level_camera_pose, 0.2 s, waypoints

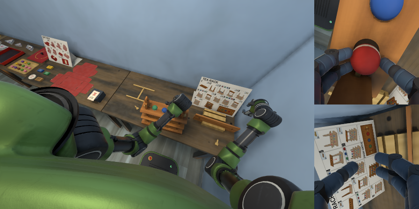R 618 631 343, 28 88 38, -41 46 -78, 24, tips 0 -21 146, 12 20 147, -12 20 147. L 135 697 360, 0 100 -2, 2 2 100, 37, tips 0 27 145, 12 -28 146, -12 -27 146. Base. Camera 1720, 0 86 51, 100 0 0
R654658336528588538459546422024t500500500i500500500m500500500 L534674340500600498502502600037t500500500i500500500m500500500 B500500500

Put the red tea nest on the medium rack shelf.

L534677340500600498502502600022t500491497i500507498m500506498
